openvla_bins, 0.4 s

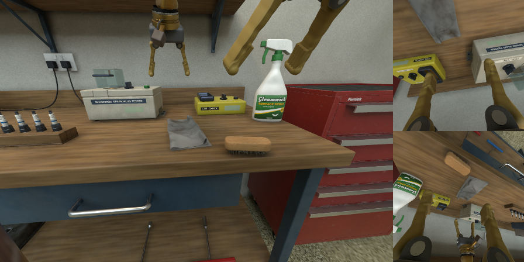R 103 -101 202, -18 53 83, -95 12 -28, 100. L -88 -195 444, -8 65 76, -98 9 -18, 100. Camera 1021, -1 -93 -37

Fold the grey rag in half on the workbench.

133 124 120 128 128 128 255 124 123 123 128 128 128 255
